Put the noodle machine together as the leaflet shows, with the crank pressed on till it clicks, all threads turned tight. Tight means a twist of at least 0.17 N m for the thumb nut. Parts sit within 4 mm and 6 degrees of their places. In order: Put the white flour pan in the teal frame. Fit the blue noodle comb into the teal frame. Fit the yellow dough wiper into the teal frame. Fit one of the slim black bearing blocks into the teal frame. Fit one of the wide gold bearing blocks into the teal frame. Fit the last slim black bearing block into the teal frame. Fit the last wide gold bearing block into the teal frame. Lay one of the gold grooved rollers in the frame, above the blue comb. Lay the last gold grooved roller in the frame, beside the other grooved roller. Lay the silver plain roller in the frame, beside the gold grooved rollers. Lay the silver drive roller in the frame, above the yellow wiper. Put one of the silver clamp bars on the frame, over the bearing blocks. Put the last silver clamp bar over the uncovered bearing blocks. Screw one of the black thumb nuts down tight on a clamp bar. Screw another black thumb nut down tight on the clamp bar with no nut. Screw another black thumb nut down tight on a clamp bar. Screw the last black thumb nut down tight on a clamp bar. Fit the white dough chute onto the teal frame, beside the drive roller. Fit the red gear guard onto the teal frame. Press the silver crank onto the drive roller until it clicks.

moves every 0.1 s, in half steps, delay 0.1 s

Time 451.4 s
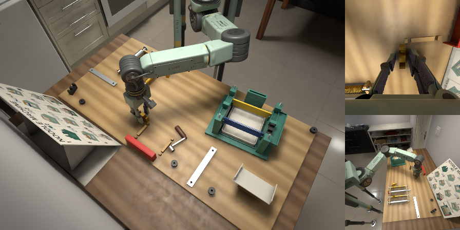C556 R461681378500600500434499425033e546623408

hold
hold
hold
hold
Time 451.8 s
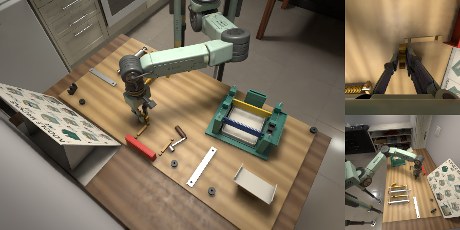C556 R461681378500600500434500425016e546623408

hold
hold
hold
hold
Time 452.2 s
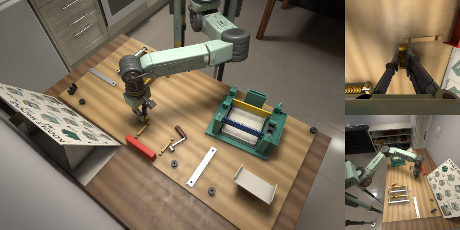C556 R461681378500600500434500425015e546623408

hold
R507474501500504500500
R517450501500510500500
R550438502500524500500
R586438503501538498500
